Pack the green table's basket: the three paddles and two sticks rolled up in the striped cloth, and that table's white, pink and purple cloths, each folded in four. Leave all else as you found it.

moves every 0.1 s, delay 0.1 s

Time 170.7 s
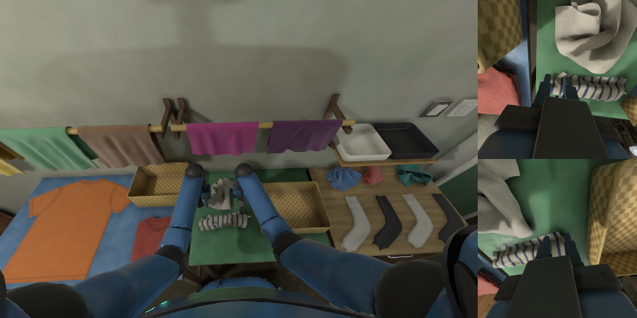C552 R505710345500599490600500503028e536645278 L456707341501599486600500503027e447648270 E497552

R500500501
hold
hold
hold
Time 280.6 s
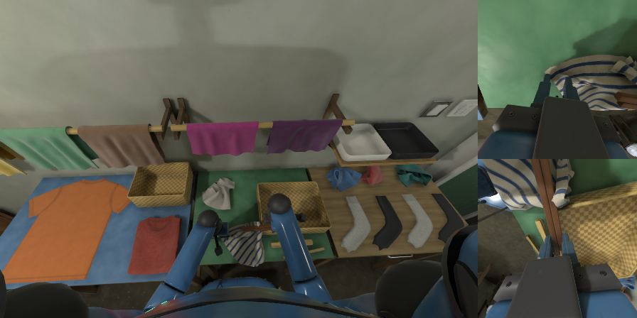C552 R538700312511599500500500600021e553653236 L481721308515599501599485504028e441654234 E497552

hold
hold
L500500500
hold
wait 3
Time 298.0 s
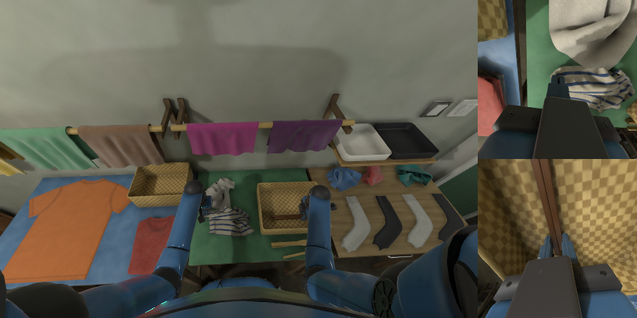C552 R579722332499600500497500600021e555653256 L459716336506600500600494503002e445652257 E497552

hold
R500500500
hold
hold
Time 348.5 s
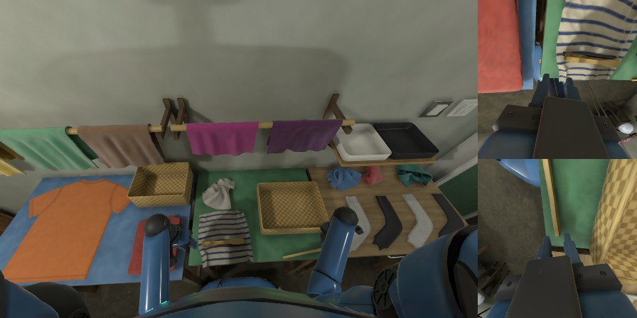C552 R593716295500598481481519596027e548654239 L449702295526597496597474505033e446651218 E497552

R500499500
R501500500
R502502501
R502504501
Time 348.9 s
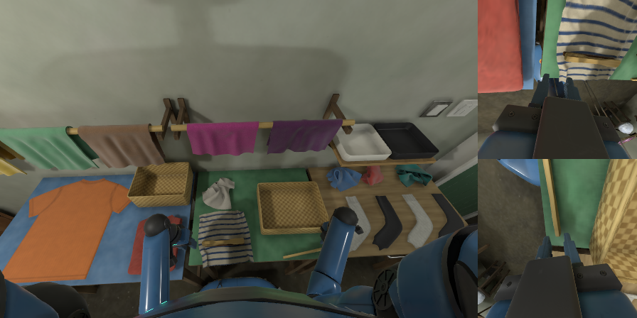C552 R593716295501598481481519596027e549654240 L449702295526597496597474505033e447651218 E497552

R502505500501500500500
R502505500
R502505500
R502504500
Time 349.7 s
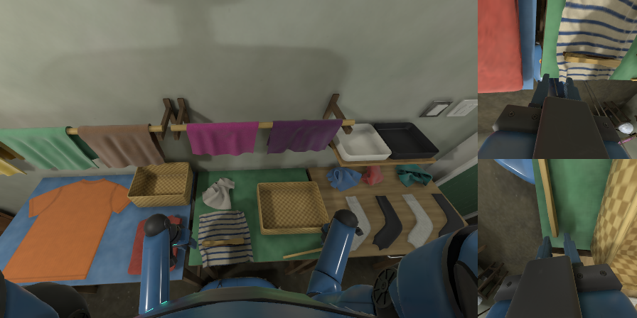C552 R595720295501598483481517597027e549654240 L449702295526597496597474505033e446651218 E497552

hold
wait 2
R500500499500500500473
hold
R500500500
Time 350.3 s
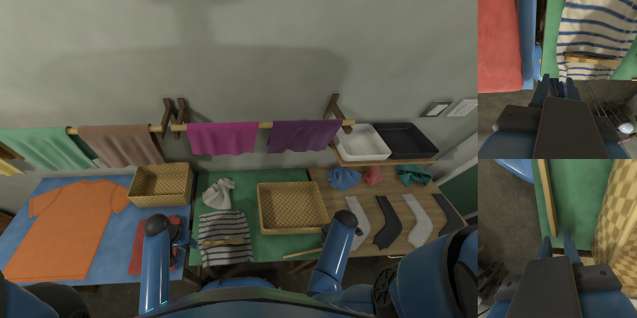C552 R596721295501598482481517597027e549654241 L449702295526597496597474505033e446651218 E497552

hold
hold
hold
hold
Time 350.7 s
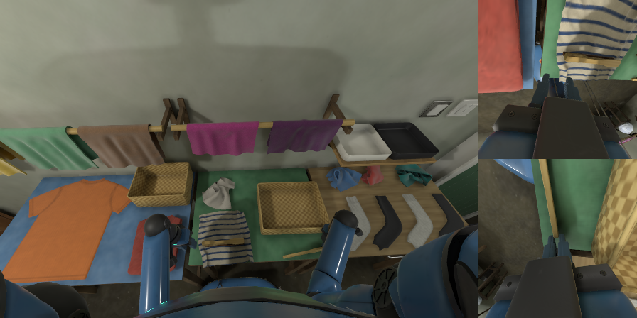C552 R596721295501598482481517597008e549654241 L449702295526597496597474505033e446651218 E497552

hold
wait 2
R493489501500501500500
R485480502501503500500
R479485501501503500500
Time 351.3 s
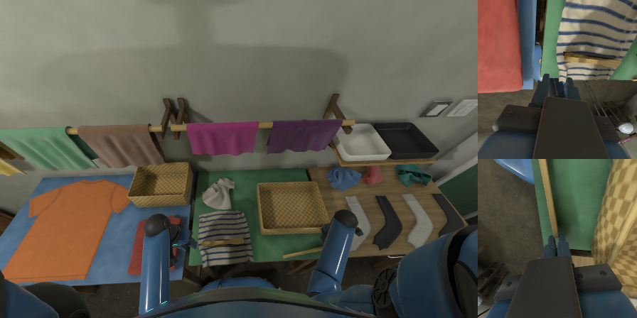C552 R594719295501598483481517597008e549654240 L449702295526597496597474505033e446651218 E497552

R475494501501503500500
R472497501502503500500
R469498501503503501500
R467499501504503501500
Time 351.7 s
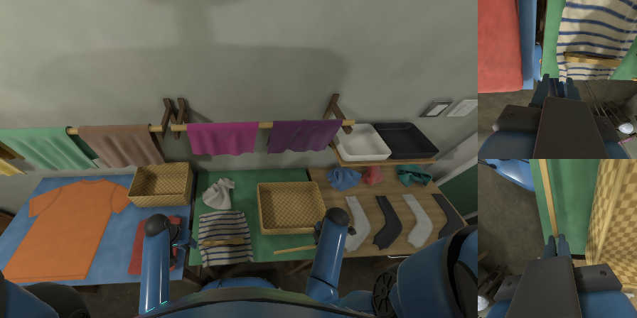C552 R584715296501599485486515598008e547653234 L449702295526597496597474505033e447651218 E497552

R466499500504503500500
R466499500503503500500
R466500500503502501500
R467500500503502501500
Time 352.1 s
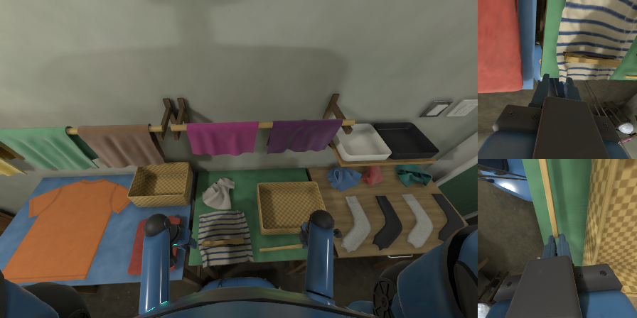C552 R569715297501599490491510599008e546652226 L449702295526597496597474505033e446651218 E497552

R468500500502502501500
R468500500502501501500
R467500500502501501500
R467500499502501501500
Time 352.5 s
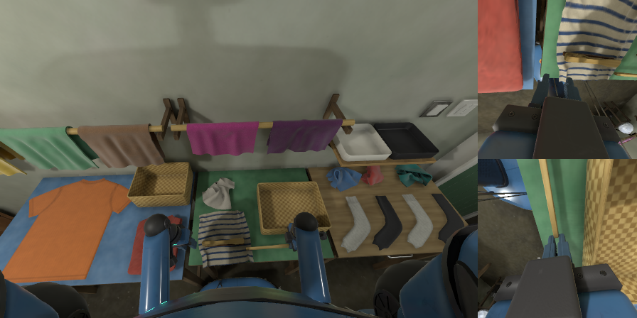C552 R556715297501600493493507600008e550651221 L449702295526597496597474505033e446651218 E497552

R467500499502501501500
R467500499502501501500
R467500500502501501500
R468501500502501501500
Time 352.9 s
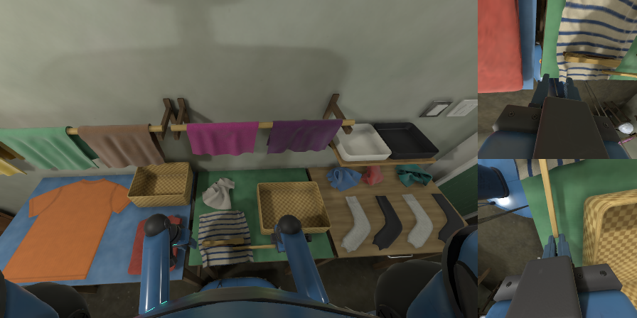C552 R540715297500600497495503600008e556651220 L449702295526597496597474505033e446651218 E497552

R469501500502501501500
R470500500
R472500500501501500500
R474500500
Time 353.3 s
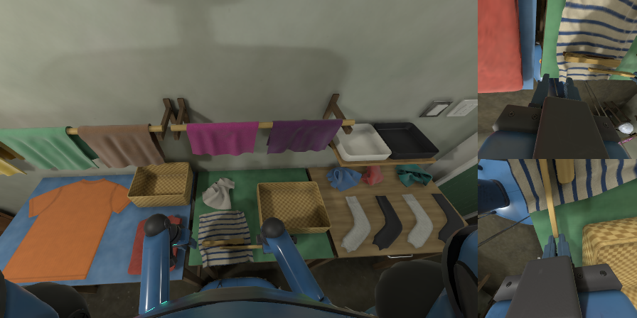C552 R526715296500600500496500600008e559651225 L449702295526597496597474505033e446651218 E497552

R476501500500500501500
R477503500
R479504500
R482505500
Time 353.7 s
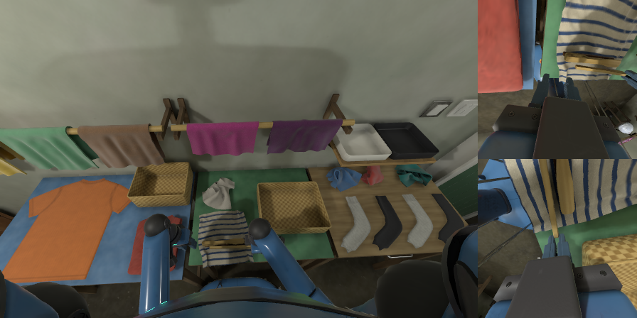C552 R515716297500600500497500600008e559652230 L449702295526597496597474505033e446651218 E497552

R486505501
R493503500
R498500500
hold
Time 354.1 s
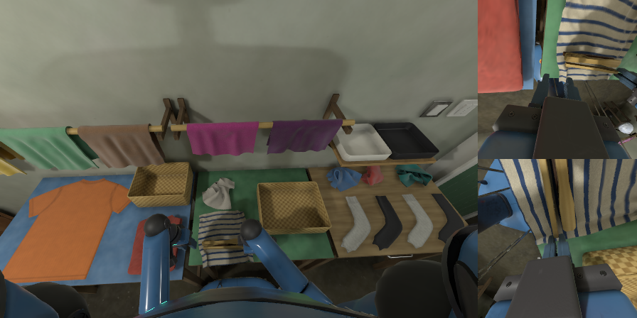C552 R509718297500600500497500600008e558653234 L449702295526597496597474505033e447651218 E497552

hold
R500500500
R500501501500499500500
R500502502
R500502503500499500500
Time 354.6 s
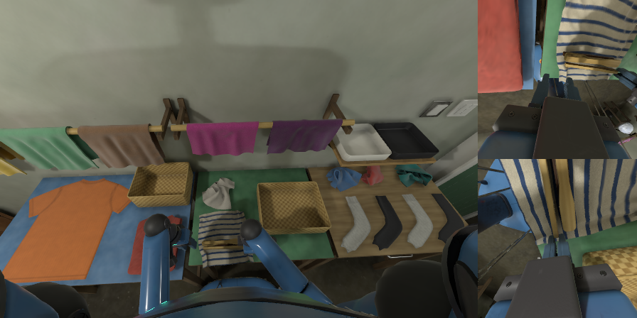C552 R509718297500600500496500600008e558653234 L449702295526597496597474505033e446651218 E497552

R500502503500498500500
R501502503500498500500
R501503502500498500500
R500503502
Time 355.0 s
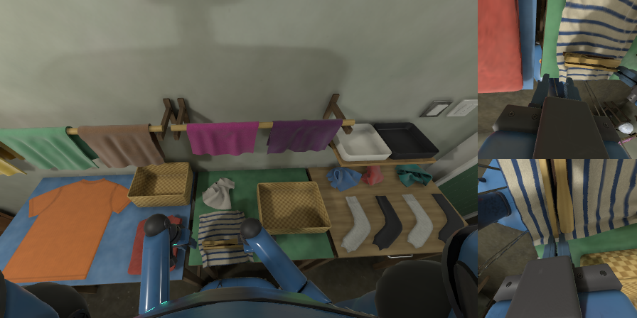C552 R509719298500600500494500600008e557653235 L449702295526597496597474505033e446651218 E497552

R500503502
R500502501
R500502501
hold
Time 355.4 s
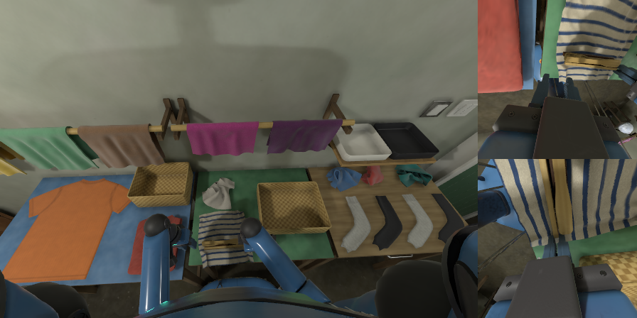C552 R509720299500600500493500600008e557653235 L449702295526597496597474505033e446651218 E497552

hold
hold
R500500500500500500510
R500500500500500500509
hold
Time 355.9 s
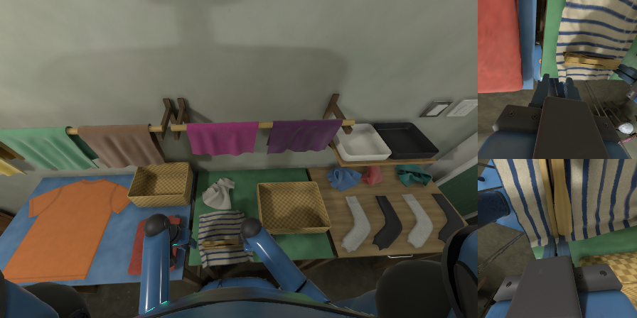C552 R509721299500600500493500600008e556653235 L449702295526597496597474505033e446651218 E497552

hold
hold
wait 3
R506497500500500499503
R513495500500500499506
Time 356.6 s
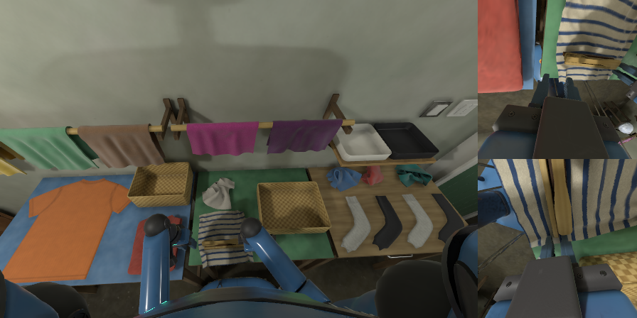C552 R509721299500600500493500600017e556653235 L449702295526597496597474505033e446651218 E497552

R512492498500503500500
R507490497500506500509
R503488497500509500500
R502487496500511500500
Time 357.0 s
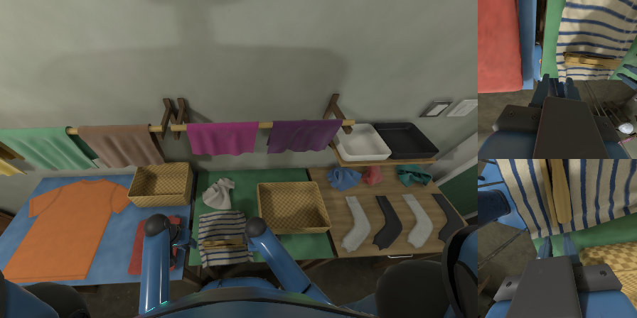C552 R513718299500600500497500600026e558653233 L449702295526597496597474505033e446651218 E497552

R502488496500510500500
R502491497500508500500
R501495498500505500500
R500499500500502500503
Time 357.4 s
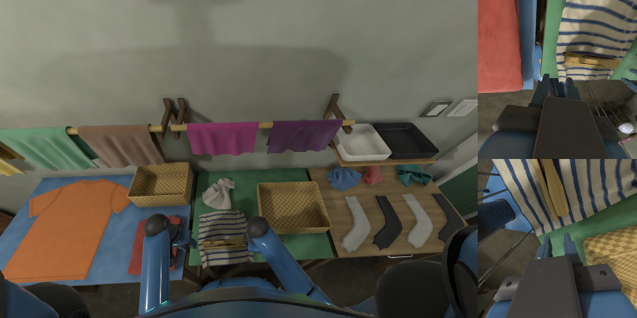C552 R514712297500600500512500599026e559653231 L449702295526597496597474505033e447651218 E497552

R500500500
hold
hold
hold
R500500498499504500500 L502501498499500501500
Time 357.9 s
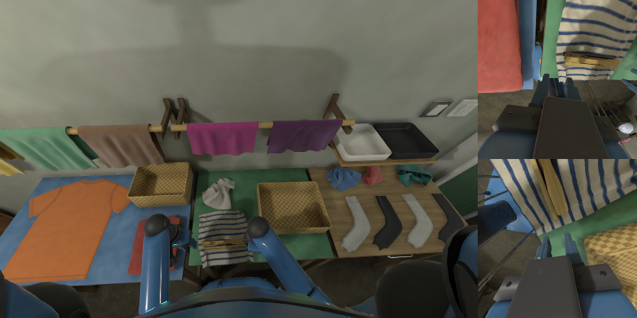C552 R514712297500600500514500599029e559653231 L449702295526597496597474505033e446651218 E497552

R499500496498508500500 L504503496499500502497
R499500495498511499500 L505504495499500502500
R500500494498513499500 L505504494499500502500
R500500493497514500500 L505505493499501503500
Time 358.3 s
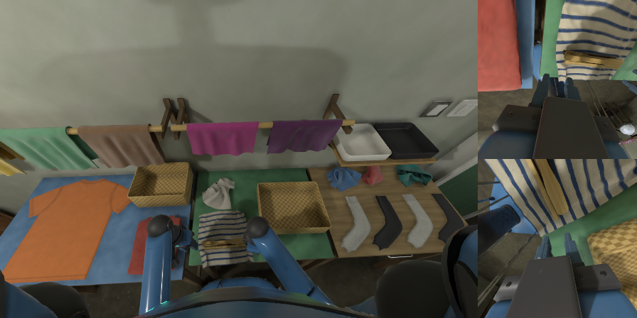C552 R514712295501600498525502597029e559653231 L450703293524597495597477505033e446651217 E497552

R499500493497515500500 L506506493499501503500
R499500493497516499500 L507506493498500503500
R499500492497517498500 L507506493498500503500
R499499492498517498500 L507506493499500503500
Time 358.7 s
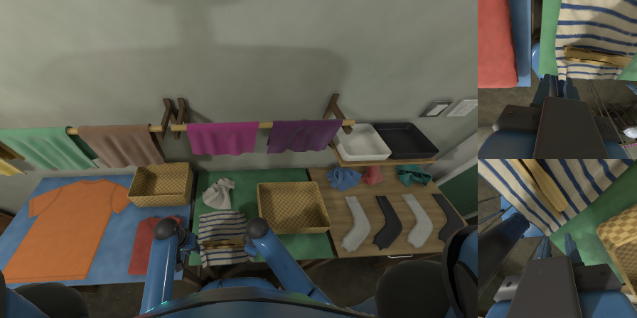C552 R514712292500600494546505588029e559653231 L453706290519598493598481505030e444650215 E497552

R499499493498517499500 L506506493499500503500
R499500493498517499500 L506506493499500503500
R499500494498517498500 L507506494499500503500
R498500495499516498500 L506505494499501503500
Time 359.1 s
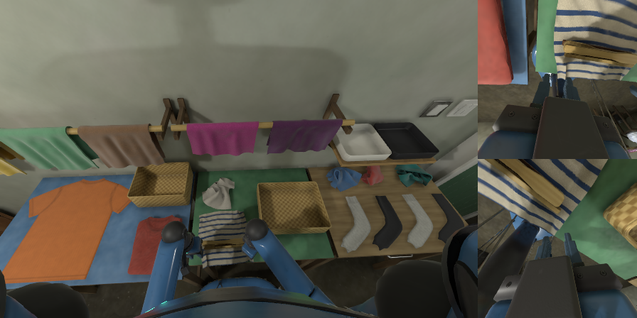C552 R513712289501600490568507573029e560652230 L456709287514599491599486505030e441650213 E497552

R498501495499516499500 L505505495499501503500
R498501495499517499500 L505504496499500504500
R498502496499517498500 L505504496499500504500
R497503496500517498500 L505504495499501503500
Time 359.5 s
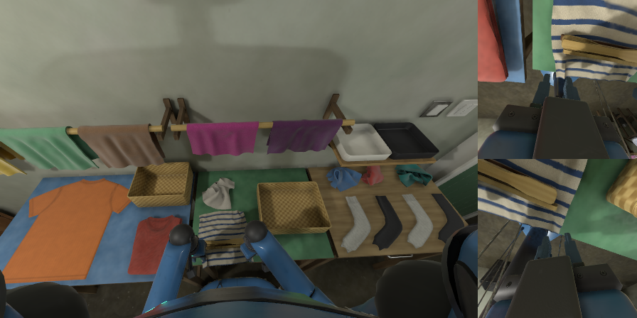C552 R512713287500599489585506553029e561652230 L458711285508599489600492504030e438650213 E497552

R497503496500517498500 L505504496499501503500
R498503496499517498500 L505505496499500504500
R498504496500516498500 L505505496500500503500
R498505496500514498500 L504506497500500502500
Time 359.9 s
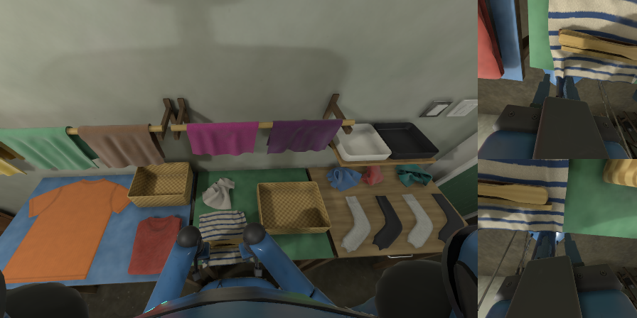C552 R511714285500599488596503528029e561652230 L461713283502599488600498504030e435650214 E497552

R498507497500513499500 L503509497
R498512498500511499500 L503513497
R499516497500509499500 L503516498
R499510499 L501511499
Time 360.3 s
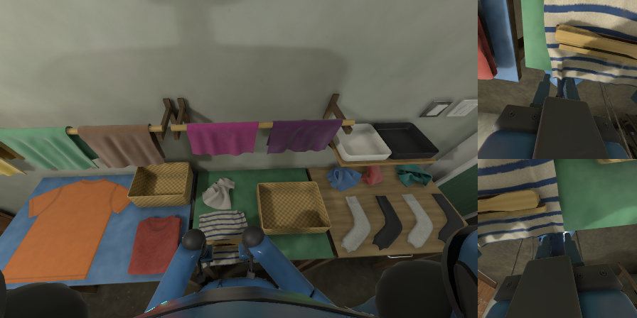C552 R510718284501599488600500508029e562652230 L462718281501599488600500504030e434650214 E497552

R500503500500501500500
hold
hold
R500500500500500500497 L501500500500500500497
R500501499 L501502499
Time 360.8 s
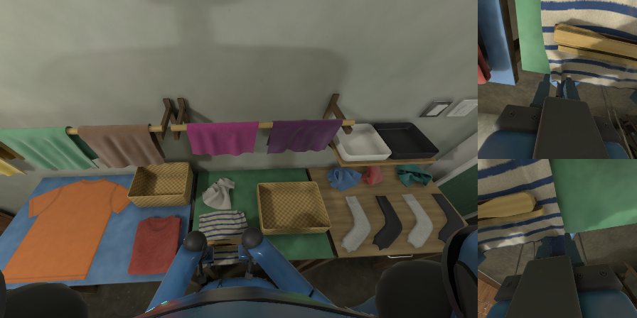C552 R510721283500599488600500504029e561652231 L462720281501599488600500504030e434650214 E497552

R500503499501500500500 L502503499
R500504499 L503504499501500500500
R499504498 L503504499
R499504498501500500500 L502504499501501500500
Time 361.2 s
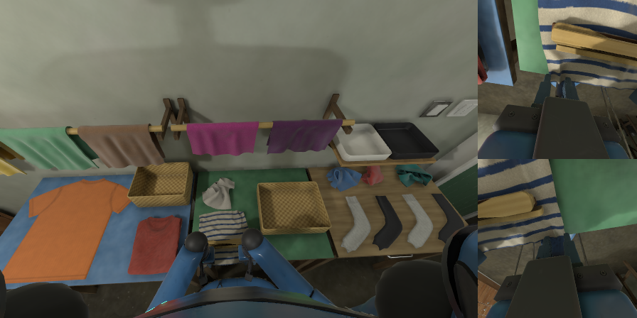C552 R510722283501599488600500504026e562652230 L463722281501599488600500504027e433650215 E497552

R500504499 L502504499
hold
R499500500
hold
